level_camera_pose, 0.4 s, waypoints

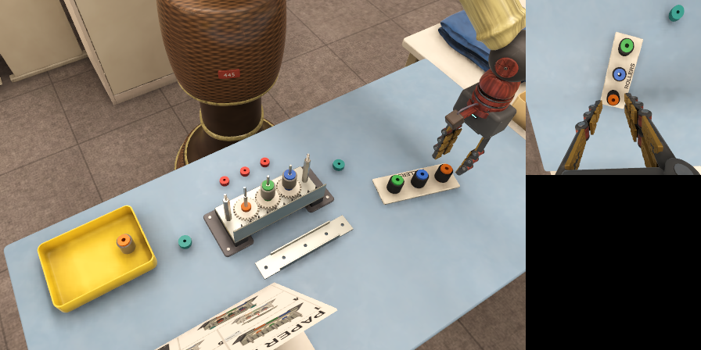R 413 730 546, 0 100 0, -51 0 86, 46. Base. Camera 817, 0 82 57, 100 0 0
R603682387500600500449500586046 B500500500

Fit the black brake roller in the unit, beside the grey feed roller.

R603691386500600500449500586046
